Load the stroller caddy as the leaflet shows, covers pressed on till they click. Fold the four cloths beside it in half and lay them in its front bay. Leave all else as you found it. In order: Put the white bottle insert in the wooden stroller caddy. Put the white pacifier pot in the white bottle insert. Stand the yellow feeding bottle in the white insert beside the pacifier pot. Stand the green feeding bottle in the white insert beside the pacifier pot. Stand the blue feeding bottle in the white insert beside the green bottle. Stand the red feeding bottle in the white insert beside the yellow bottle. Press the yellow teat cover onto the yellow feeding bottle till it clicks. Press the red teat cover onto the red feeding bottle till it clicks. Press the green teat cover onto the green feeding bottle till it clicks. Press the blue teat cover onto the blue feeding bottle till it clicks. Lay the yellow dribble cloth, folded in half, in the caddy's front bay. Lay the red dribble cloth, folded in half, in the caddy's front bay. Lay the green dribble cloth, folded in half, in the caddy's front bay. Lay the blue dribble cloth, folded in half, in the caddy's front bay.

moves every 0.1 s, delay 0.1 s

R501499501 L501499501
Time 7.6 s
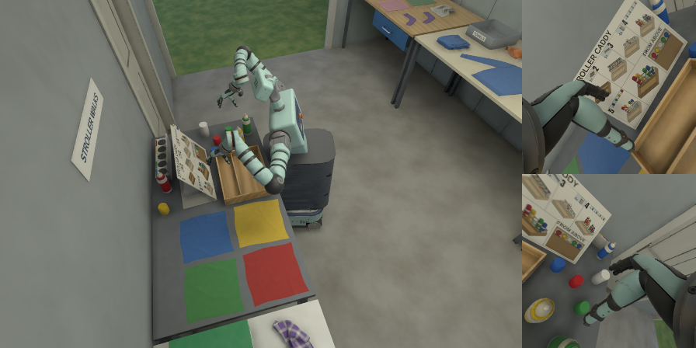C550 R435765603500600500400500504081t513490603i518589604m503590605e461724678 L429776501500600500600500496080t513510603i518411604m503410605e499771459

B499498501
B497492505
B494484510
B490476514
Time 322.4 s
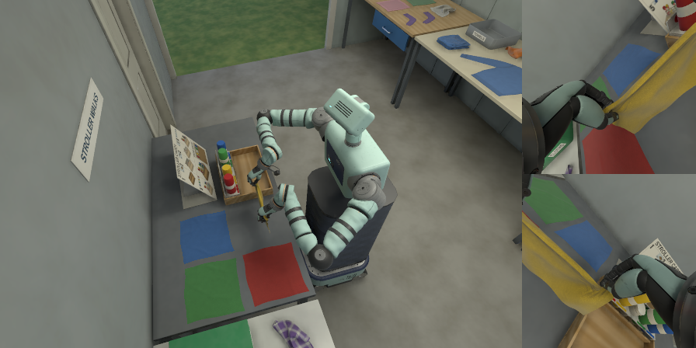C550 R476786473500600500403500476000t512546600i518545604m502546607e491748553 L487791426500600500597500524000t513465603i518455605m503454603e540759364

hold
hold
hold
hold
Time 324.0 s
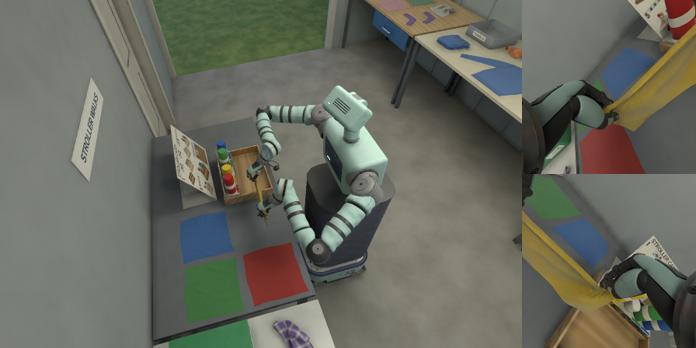C550 R474785484500600501403500475000t512546600i518545604m502546607e489748568 L486790438500600501597500524000t513465603i518455605m503454603e537758379

B494443499
B494439500
B493436500
B493436499
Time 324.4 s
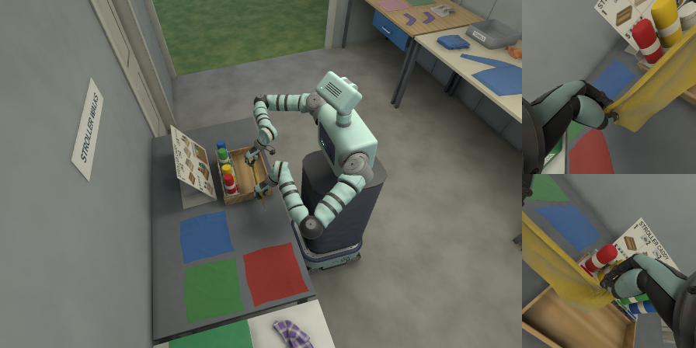C550 R470785510500600500403500476000t512546600i518545604m502546607e486748594 L482790464500600500597500524000t513465603i518455605m503454603e534758405

B493437499
B494440499
B494445500
B495452500
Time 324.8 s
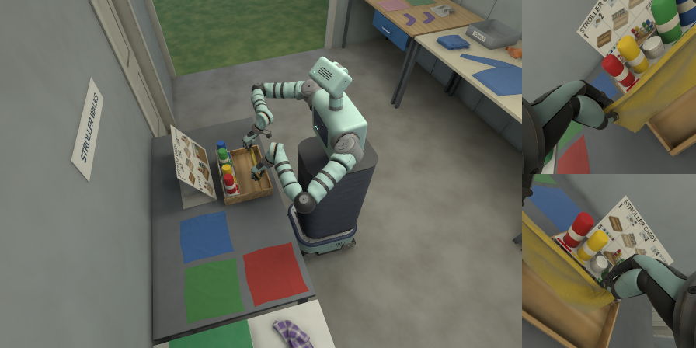C550 R467785536500600500403500476000t512546600i518545604m502546607e483748615 L478790489500600500597500524000t513465603i518455605m503454603e530758426

B496461499
L501500498 B497470500
B498481500
hold
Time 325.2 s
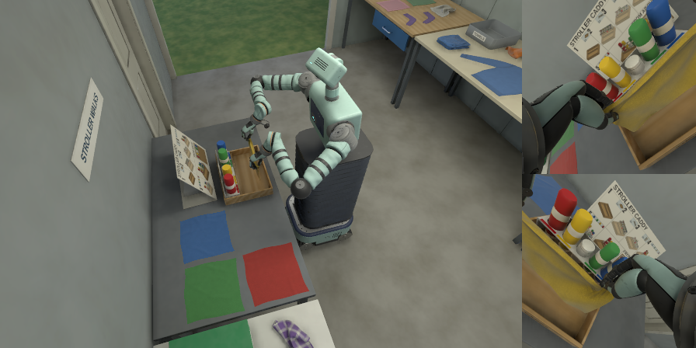C550 R465785554500600500403500476000t512546600i518545604m502546607e480748635 L476790507500600500597500524000t513465603i518455605m503454603e528758446

hold
hold
hold
hold
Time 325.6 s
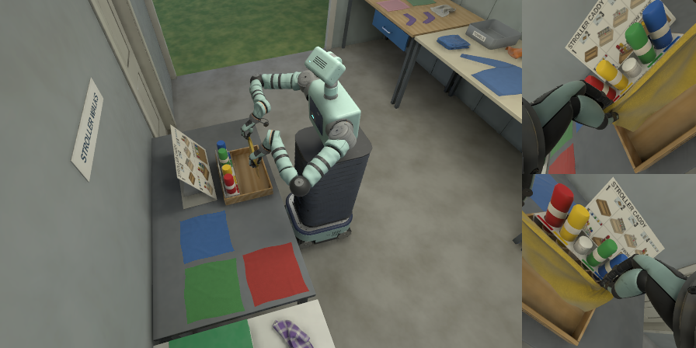C550 R465785554500600501403500476000t512546600i518545604m502546607e480748636 L476790508500600501597500524000t513465603i518455605m503454603e527758446

hold
hold
hold
hold
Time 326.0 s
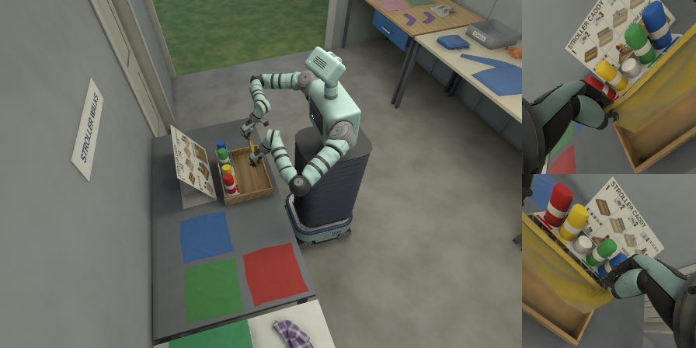C550 R464785555500600500403500476000t512546600i518545604m502546607e481748636 L476790509500600500597500524000t513465603i518455605m503454603e527758446

hold
hold
hold
hold
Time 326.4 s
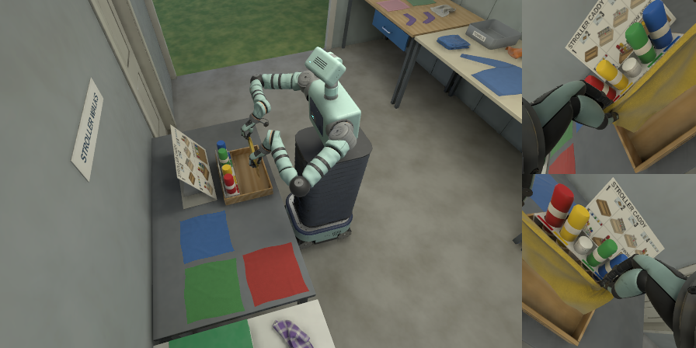C550 R464785555500600500403500476000t512546600i518545604m502546607e481748636 L476790508500600500597500524000t513465603i518455605m503454603e527758446

hold
hold
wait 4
R506505503 L507505503
R512511504 L513511505
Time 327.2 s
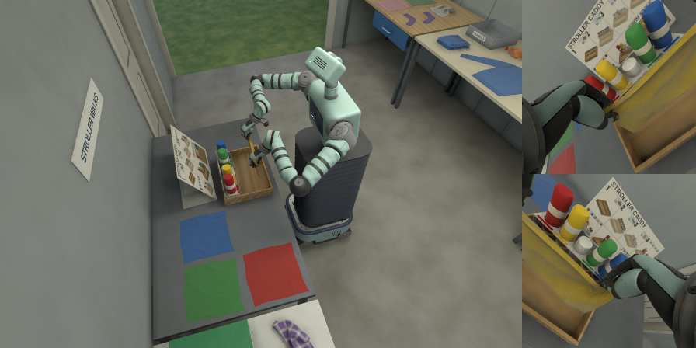C550 R465786555500600500403500476000t512546600i518545604m502546607e481749636 L477791508500600500597500524000t513465603i518455605m503454603e528759446

R514514505 L514512505
R513514505 L514512505
R510512504 L511512504
R507512503 L507512503
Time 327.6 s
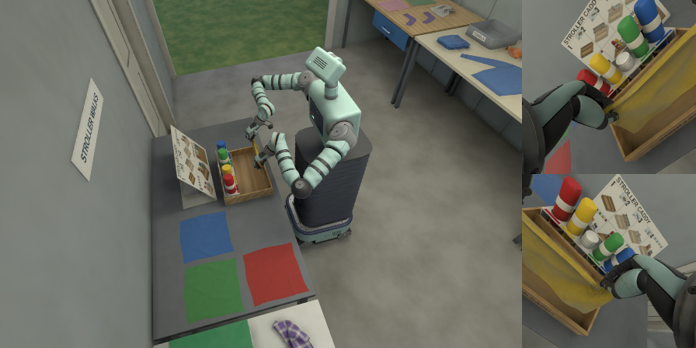C550 R470792556500600500403500476000t512546600i518545604m502546607e482751637 L482797510500600500597500524000t513465603i518455605m503454603e529762446

R505512502 L505511503
R505511503 L505511503
R506511503 L506511503
R505511502 L505510503
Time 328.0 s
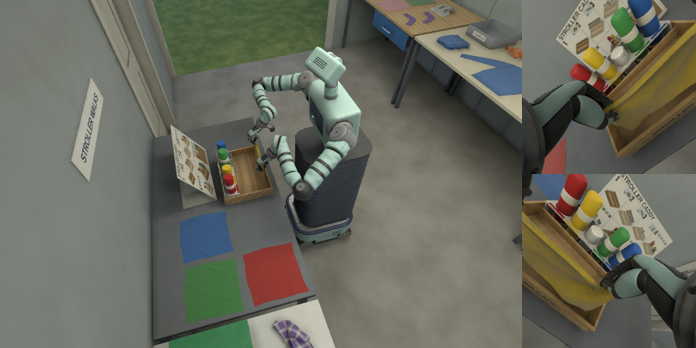C550 R473798557500600500403500476000t512546600i518545604m502546607e483756637 L484803510500600500597500524000t513465603i518455605m503454603e531767446

R501510501 L501509501
R497509500 L497508500499500500500
R494508500 L495508500
R494508500 L494508500
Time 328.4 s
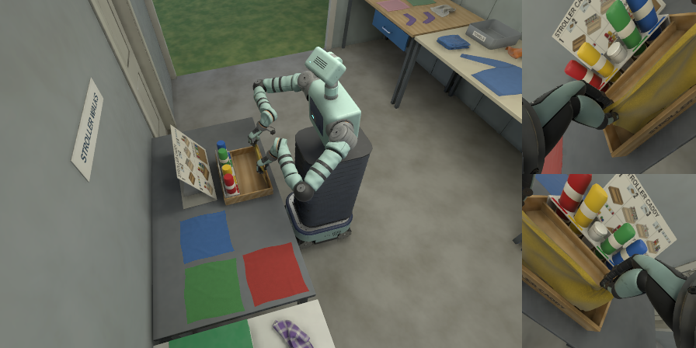C550 R472802556500600500403500476000t512546600i518545604m502546607e484759637 L483807510500600500597500524000t513465603i518455605m503454603e532769447

R492508500 L493507499
R490508499 L492507499
R490509498 L492507499
R490509498 L492507498
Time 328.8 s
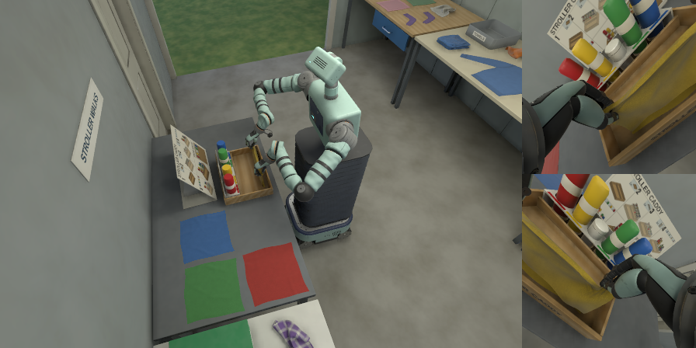C550 R468806556500600500403500476000t512546600i518545604m502546607e484761637 L480811509500600500597500524000t513465603i518455605m503454603e533770447

R490509498 L492507498
R491508499 L492506499
R495504500 L496504500
hold
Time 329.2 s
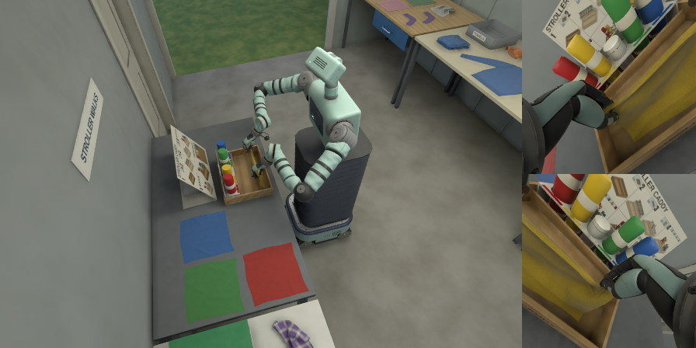C550 R464810554500600500403500476000t512546600i518545604m502546607e485764636 L476814508500600500597500524000t513465603i518455605m503454603e533772448

hold
hold
hold
L500499502
R500500503 L500499503
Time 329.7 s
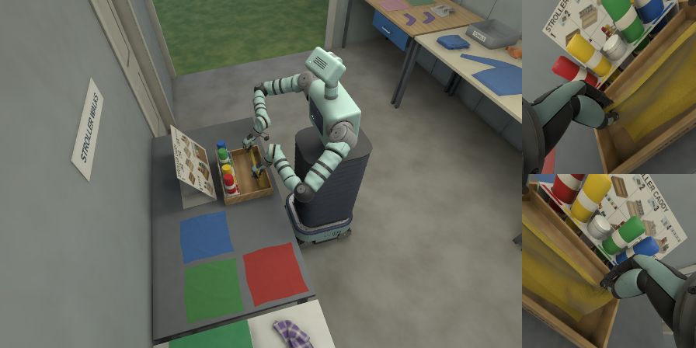C550 R464810554500600500403500476000t512546600i518545604m502546607e485764636 L476814508500600500597500524000t513465603i518455605m503454603e533772448

L500498503
hold
hold
hold
R495504499 L497504500
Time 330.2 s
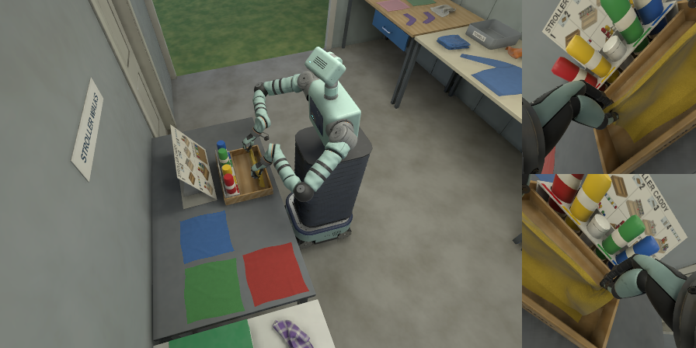C550 R463810555500600500403500476000t512546600i518545604m502546607e485764637 L476814509500600500597500524000t513465603i518455605m503454603e532772448

R490510498 L492509498500499500500
R489512497 L490510497
R488511497 L491509498
R488511498499500500500 L491509498
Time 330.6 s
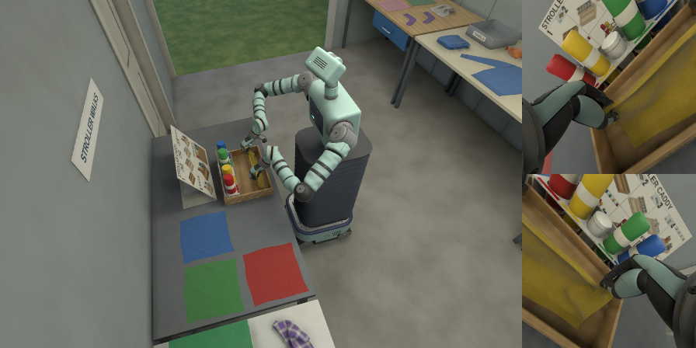C550 R459815553500600500403500476000t512546600i518545604m502546607e485766635 L472818507500600500597500525000t513465603i518455605m503454603e532774449

R489511498 L491509497
R490511497 L492509498
R489511498 L492509498
R489512499 L492509498
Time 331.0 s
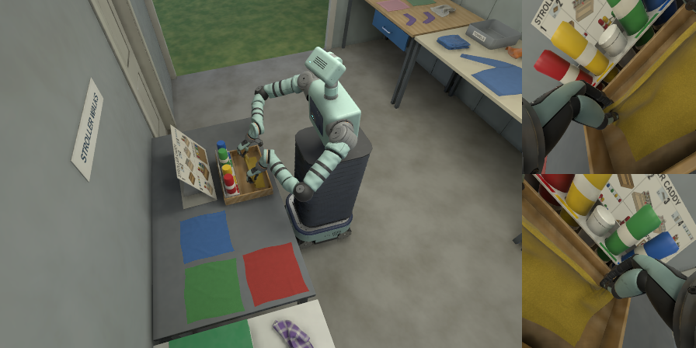C550 R454820552500600500403500476000t512546600i518545604m502546607e485768633 L469822506500600500597500525000t513465603i518455605m503454603e532775450

R490512498 L492509499
R490511498 L492508499
R491510499 L493507499
R495506500 L496504500
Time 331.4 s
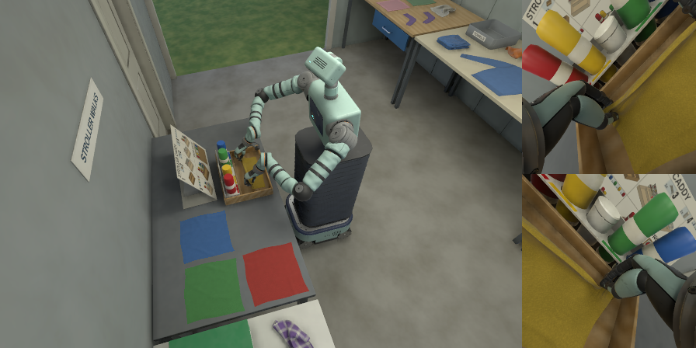C550 R449826551501600500403500476000t512546600i518545604m502546607e486771630 L464827505500600500597500525000t513465603i518455605m503454603e532776452

R498501501 L499501501
hold
hold
L499498500
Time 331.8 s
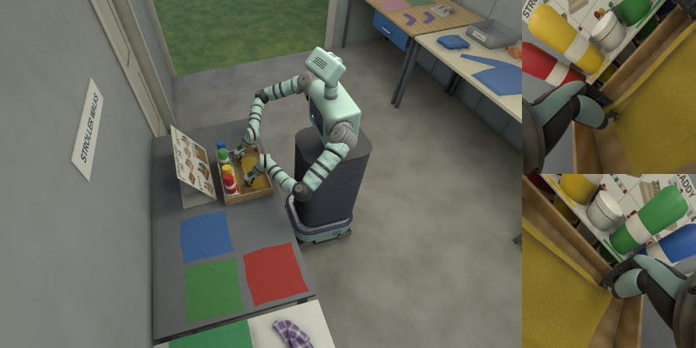C550 R448827550500600500403500476000t512546600i518545604m502546607e486771630 L463828505500600500597500525000t513465603i518455605m503454603e532776453

R500499501t503509494i499491495m502492494 L497498500t501495498i499504498m500498500
Rt502490502i500504500m501504498 L496498500t500507500i499493500m500491501
R500499501t501475504i499513501m501513499 L496497500t500515502i500486501m500487502
Rt501472505i499515502m501513499 L496497500500500501500t500517502i500485501m500489502
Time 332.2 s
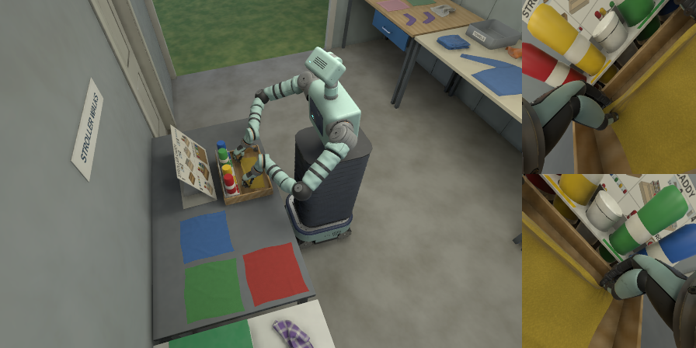C550 R447827550500600500403500476000t512544599i519546604m503549606e486771630 L462828505500600500597500525003t513467603i518453604m503449604e531776453

R500499500t501474504m501511499 L497498500t500511502i500491501
Rt500490501i500505500m500504499 L498498501t500505500i500497500
Rt500498500m500501500 Lt500501500m500499500
hold
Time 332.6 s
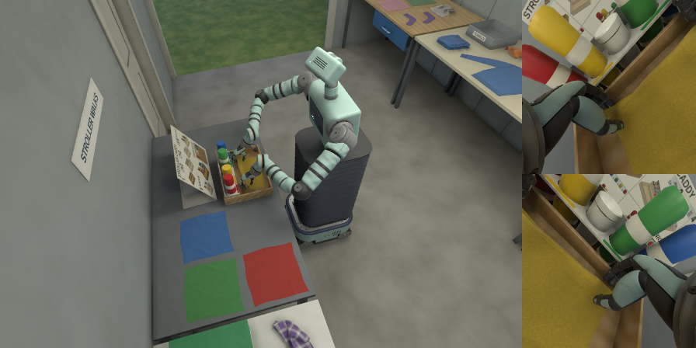C550 R447827550500600500403500476029t513518604i518560605m503559605e486771629 L460828504499600500597501525027t513481604i518441605m503441606e530776453

L501499501
hold
hold
hold
R502493502 L501493501
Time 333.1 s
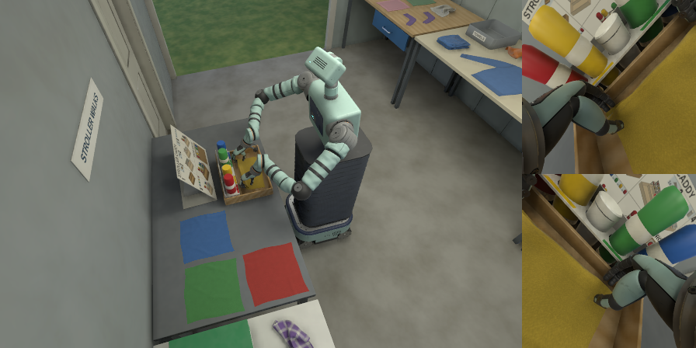C550 R447827550500600500403500476028t513519604i518560605m503560605e486771629 L460828504499600500597501525027t513481605i518441605m503441606e531776453

R504486503 L502486501
R504484503 L503484502500501499500
R504486503 L503486502e499490494
R503491502 L502491501500500500500
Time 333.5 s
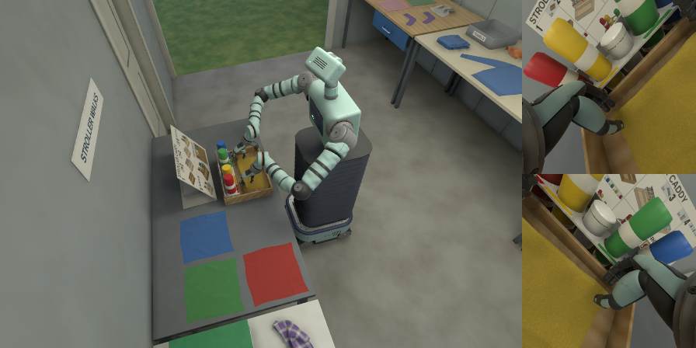C550 R449821551500600500403500476028t513519604i518560605m503560605e485768631 L461822504500600500597500524027t513481605i518441605m503441606e530773452

hold
hold
hold
R505490503t500494500i500506500m500506500 L505489502t500505500i500495500m500495500
R510481505t500488500i500512500m500512500 L510480503t500511500i500489500m500489500
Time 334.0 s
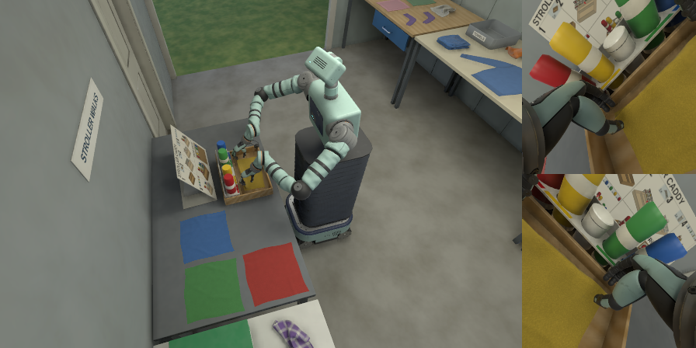C550 R449820551500600500403500476029t513519604i518560605m503560605e485767632 L462821504500600500597500524028t513481605i518441605m503440606e530772451

R513478506501499500500t500484500i500516500m500516500 L512477503t500516500i500484500m500485500
R513479506t500482500i500518500m500517500 L512477503t500518500i500482500m500483500
R509482504500500501500t500482499i500515500m500518500e496489501 L509481503t500518499i500482499m500482499
R506485503t500486499i500511500m500514500 L506484503500499500500t500515498m500485499
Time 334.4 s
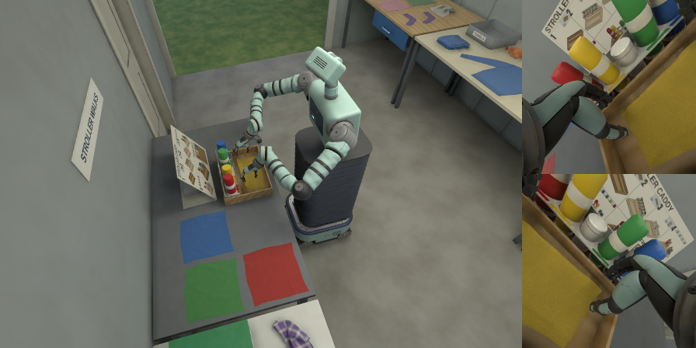C550 R454812553500600501403500475060t513504605i518576605m503576605e484764634 L466812505500600500597500524057t513495605i518425606m503426606e530769449

R506486503i500507499 L506485503i500492499
R506486502500500500500 L506486503499500501500t500505499
R504491501 L504491502
hold
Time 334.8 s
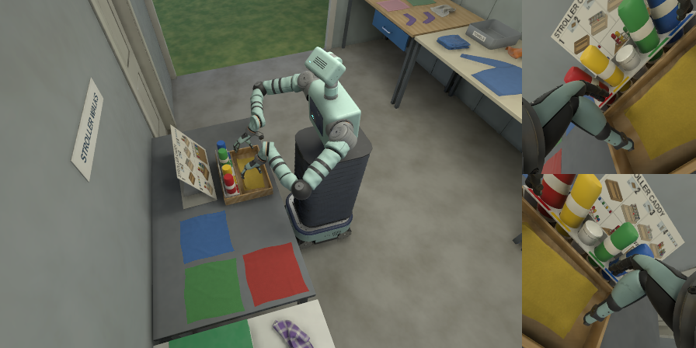C550 R456806553499600500403499475081t513490603i518588605m503589606e483760635 L468806506499600500597501525080t512510603i518411604m503411605e530766448

hold
R500499502 L500499502
hold
hold
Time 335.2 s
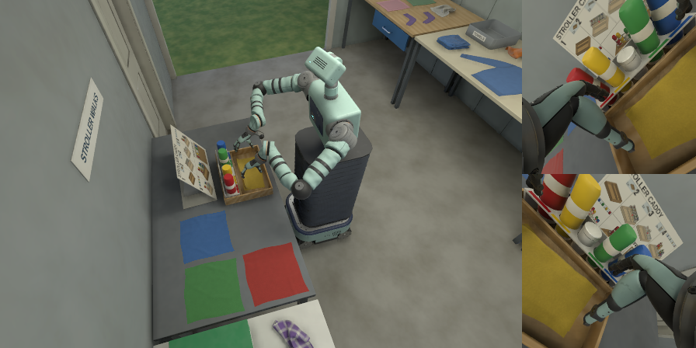C550 R457805553499600500403499475081t513490603i518589604m503590606e483760635 L469805506499600500597501525080t512511603i518411604m503411605e529766448

hold
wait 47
B500502500
B500508500
R501499500 B501515500
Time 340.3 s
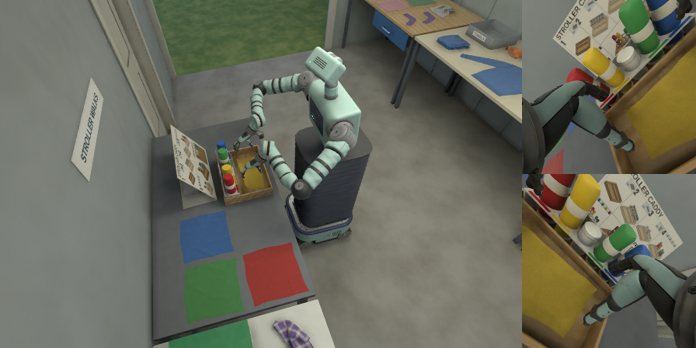C550 R457805553499600500403499475081t513490603i518589604m503590606e484760634 L469805505499600500597501525080t512511603i518411604m503411605e530766446

B501522500
B501529501
B501536501
B502542500
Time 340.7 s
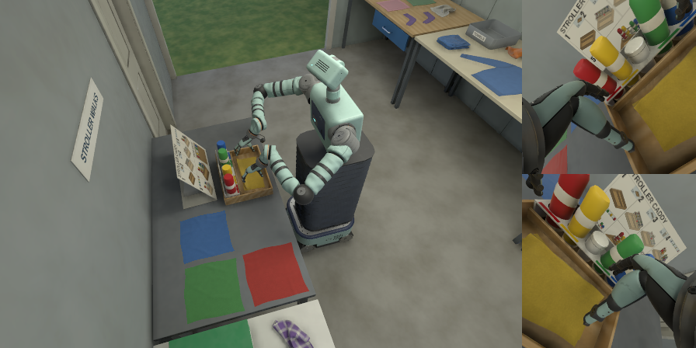C550 R459805542499600500403499475081t513490603i518589604m503590606e486760621 L471805494499600500597501525080t513511603i518411604m503411605e533766433

B502547500
B502552501
B502556502
B502561501
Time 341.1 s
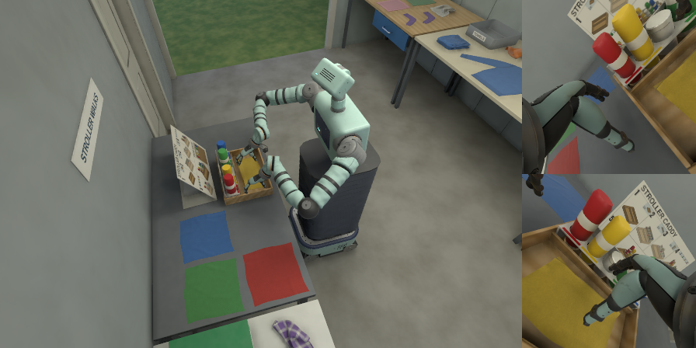C550 R462806524499600500403499475081t513490603i518589604m503590606e489760604 L474805477499600499597501525080t513511603i518411604m503411605e536766417

B503565501
B503566501
B502568501
B502570501
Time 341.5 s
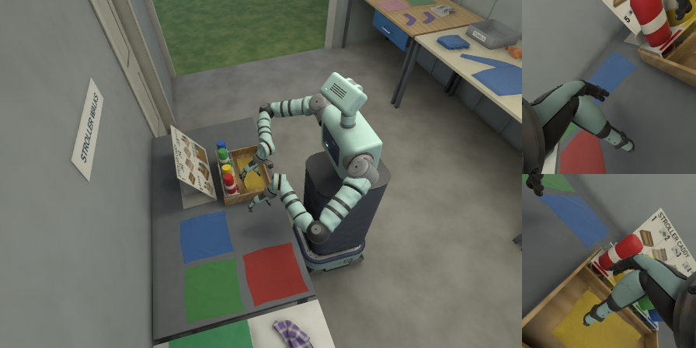C550 R469805491499600500403499475081t513490603i518589604m503590606e496760569 L481805444499600500597501525080t513511603i518411604m503411605e544766381

B503570501
B503570501
B503569501
B502567501
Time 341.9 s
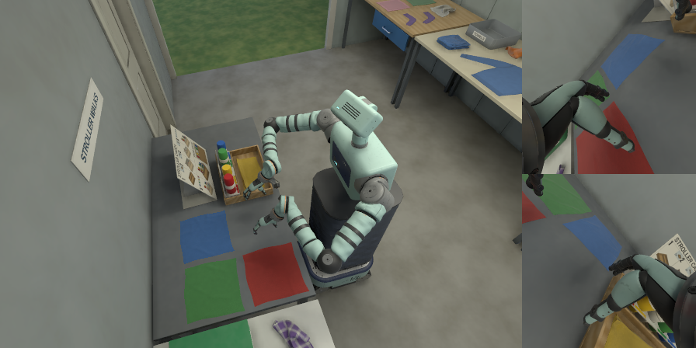C550 R476805460499600500403499474081t513490603i518589604m503590606e502760538 L488805413499600500597501525080t513511603i518411604m503411605e551766350

B502564501
B503561501
B502557501
B502552501
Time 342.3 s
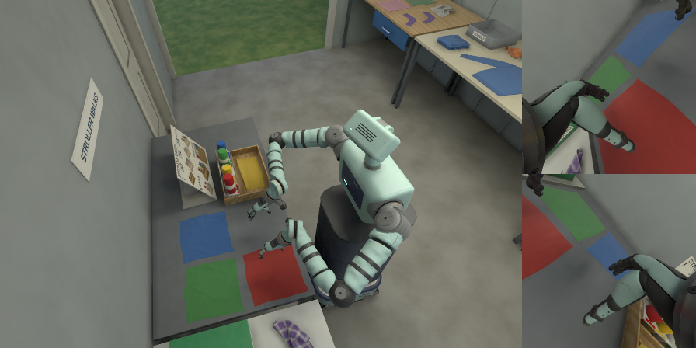C550 R482805432499600500403499474081t513490603i518589604m503590606e508760510 L494805384498600500597502526080t512511603i518411604m503411605e557766323

L501498502 B502547501
B502542501
B501536501
B501529501
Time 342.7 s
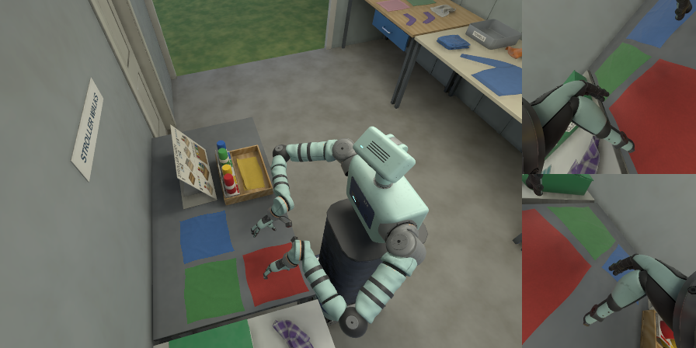C550 R486805411499600500404499474081t513490603i518589604m503590606e512760492 L499805364499600500597501526080t512511603i518411604m503411605e562766305

B501522500
B501516500
B500509500
hold
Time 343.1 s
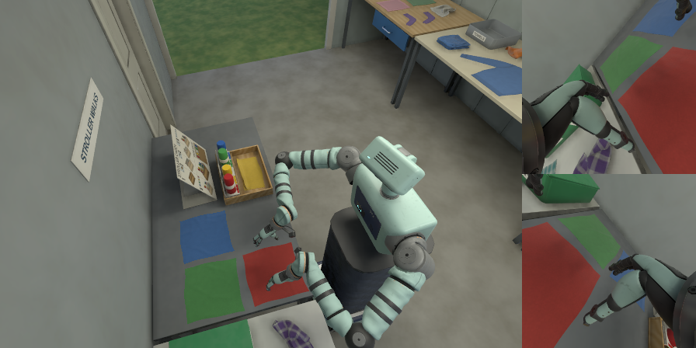C550 R488805402499600500404499474081t513490603i518589604m503590606e513760484 L501805355499600500597501526080t512511603i518411604m503411605e563766297

hold
hold
hold
hold
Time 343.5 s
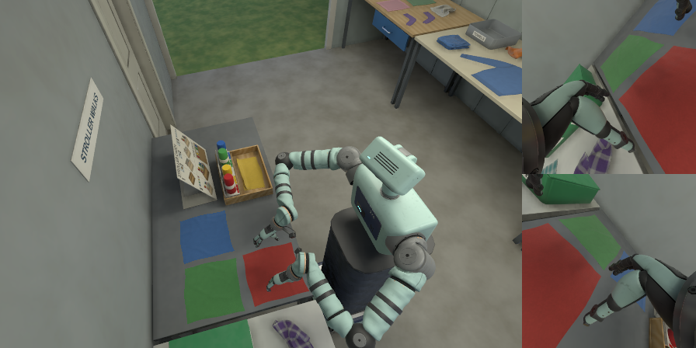C550 R488805403499600500404499474081t513490603i518589604m503590606e513760484 L501805356499600500597501526080t512511603i518411604m503411605e563766297

hold
hold
hold
hold
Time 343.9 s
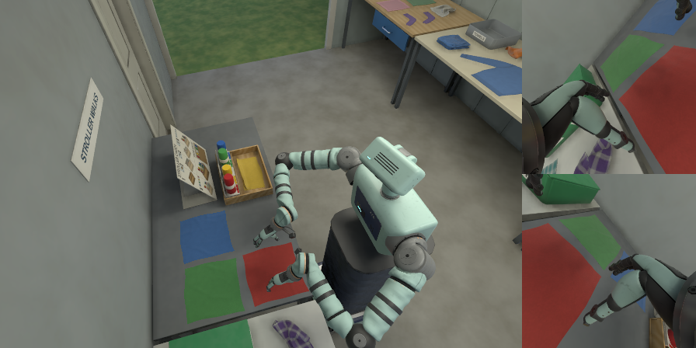C550 R488805403499600500404499474081t513490603i518589604m503590606e513760484 L501805355499600500597501526080t512511603i518411604m503411605e563766297

hold
hold
hold
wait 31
R501514501 L500513502
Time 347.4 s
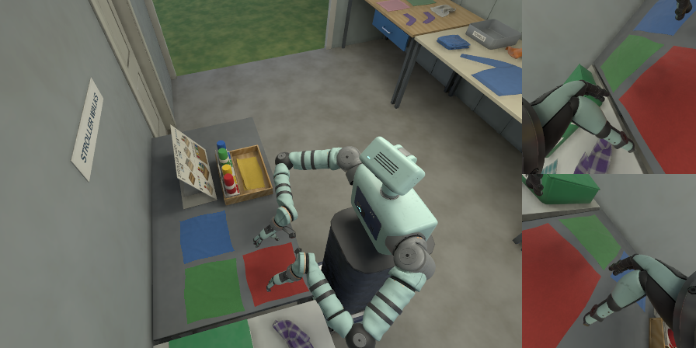C550 R488805403499600500404499474081t513490603i518589604m503590606e513760484 L501805355499600500597501526080t512511603i518411604m503411605e563766297

R500529502500501500500 L499528503500501500500
R500533503 L499533503
R500534503 L499533503
R501534502499501501500 L499533504500501501500
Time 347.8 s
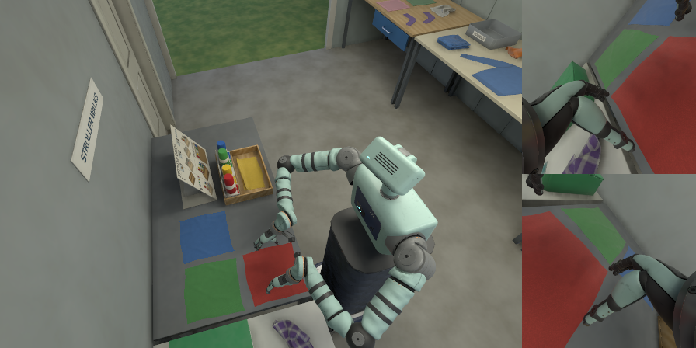C550 R488820404499600500403499475081t513490603i518589604m503590606e516768484 L500820357499600500597501525080t513511603i518411604m503411605e565773300

R501532502 L499532503
R501526502 L500526502
R501520501e503507497 L501519500e501506504
R501513501 L501513500
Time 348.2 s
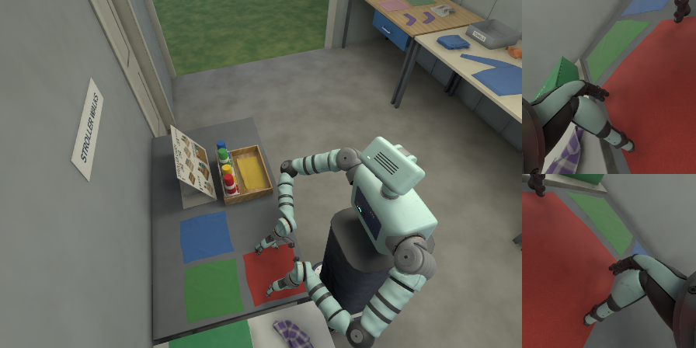C550 R488832404499600500403499475081t513490603i518589604m503590606e519774484 L499831357499600499597501525080t513511603i518411604m503411605e567778303

R501506500 L501507500
R501502500
hold
hold
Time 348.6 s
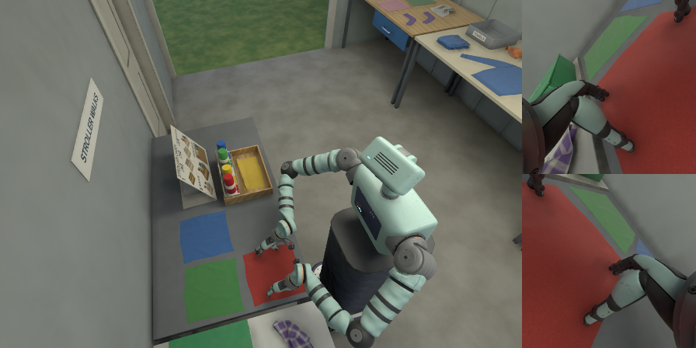C550 R488835404498600500403498475081t513490603i518589604m503590606e520775483 L499834357498600500597502524080t513511603i518411604m503411605e567779303

L501499500
hold
hold
R501498499
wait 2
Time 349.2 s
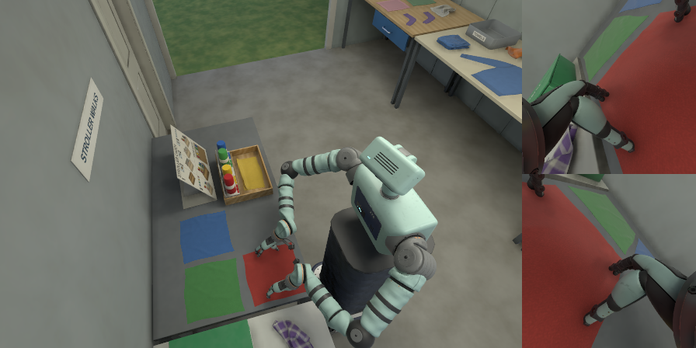C550 R488835404498600500403498475081t513490603i518589604m503590606e519775483 L499834357498600500597502525080t513511603i518411604m503411605e567780303

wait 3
R501499500 L501500501
R501500500 L501501501
L501501500
R501500500 L501502500
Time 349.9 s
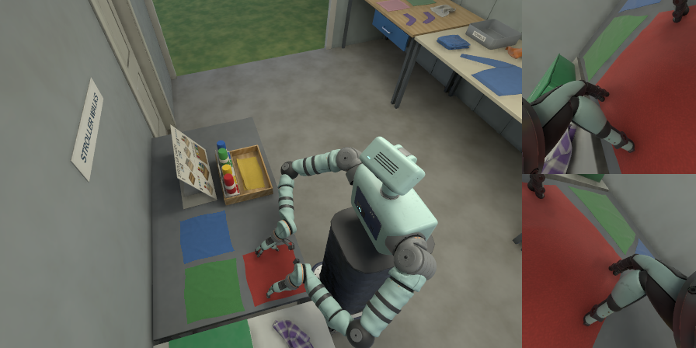C550 R488835404498600500403498475081t513490603i518589604m503590606e520775483 L499835357498600500597502524080t513511603i518411604m503411605e567780303

R501500500 Lm501499501
R501500500 L501502500
hold
R500500500
